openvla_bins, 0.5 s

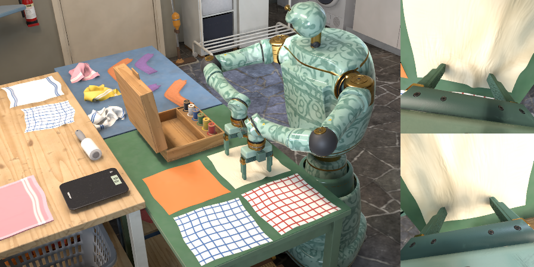R 161 63 2083, 4 86 51, -92 23 -32, 100. L 217 149 1938, 7 85 52, 91 -26 31, 98. Base. Camera 1966, -5 -85 -52

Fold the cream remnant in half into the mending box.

125 127 126 127 131 129 177 129 126 128 126 127 134 175 128 128 128
